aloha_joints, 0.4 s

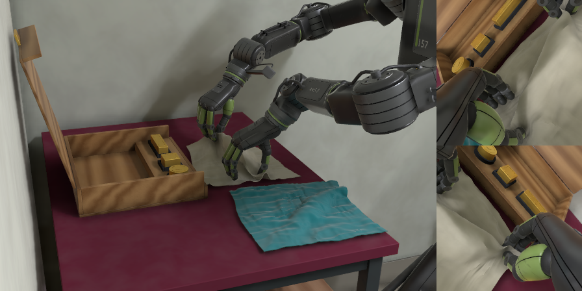R joints 38 66 -54 106 56 -47 20, 483 -300 46, 1 1 -100, 94 35 1, 0, tips 15 51 120, 22 61 126, 3 59 125, -12 55 122, -28 56 109. L joints 69 1 -100 86 31 -71 84, 459 -128 17, 1 -1 -100, -96 27 -1, 44, tips 15 -17 124, 21 -76 125, 4 -76 125, -13 -77 121, -28 -78 109. Torso joints 433. Base. Camera 832 965 546, -25 -89 -37, -96 26 1
[1.212, 0.014, -1.749, 1.504, 0.548, -1.236, 1.468, 0.46, 0.015, -0.017, 0.124, 0.021, -0.076, 0.125, 0.004, -0.076, 0.125, -0.013, -0.077, 0.121, -0.028, -0.078, 0.109, 0.669, 1.148, -0.948, 1.850, 0.975, -0.817, 0.350, 0.00, 0.015, 0.051, 0.120, 0.022, 0.061, 0.126, 0.003, 0.059, 0.125, -0.012, 0.055, 0.122, -0.028, 0.056, 0.109, 0.433, 0.000, 0.000, 0.000]

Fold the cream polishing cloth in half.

[1.197, 0.012, -1.756, 1.487, 0.534, -1.222, 1.469, 0.46, 0.015, -0.017, 0.124, 0.021, -0.077, 0.126, 0.004, -0.076, 0.125, -0.013, -0.077, 0.121, -0.028, -0.079, 0.109, 0.670, 1.146, -0.948, 1.845, 0.978, -0.817, 0.346, 0.00, 0.020, 0.071, 0.108, 0.020, 0.041, 0.118, 0.004, 0.050, 0.121, -0.012, 0.056, 0.122, -0.028, 0.056, 0.109, 0.432, 0.000, 0.000, 0.000]
